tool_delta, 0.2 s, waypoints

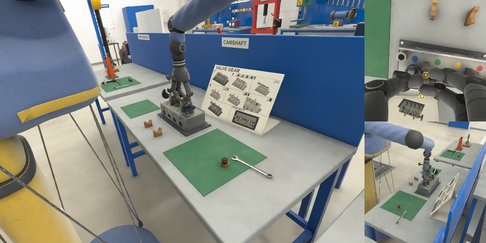R -33 389 964, 1 100 0, -61 0 79, 0, tips 0 -14 159, 15 14 161, -15 0 154. Camera 539, -5 47 88, 100 10 0

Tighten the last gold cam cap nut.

R500500500500500513500t500520485i500480488m500496497
